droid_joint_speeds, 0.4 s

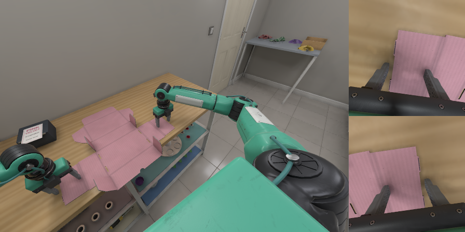R joints 61 48 -64 95 74 -92 32, 610 -293 15, 0 7 -100, 17 -98 -7, 70. L joints 79 48 -93 112 -101 80 -105, 526 204 14, 1 -4 -100, 17 -98 5, 70. Torso joints 630. Base. Head -34 43. Camera 123 -47 567, 61 -41 -68, -56 -83 0

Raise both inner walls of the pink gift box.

[0.01, -0.03, 0.00, 0.02, 0.00, -0.03, 0.04, 0.36, 0.01, -0.04, -0.01, -0.02, -0.01, 0.04, 0.03, 0.36, -0.001, 0.000, 0.000, 0.000, 0.00, 0.00]
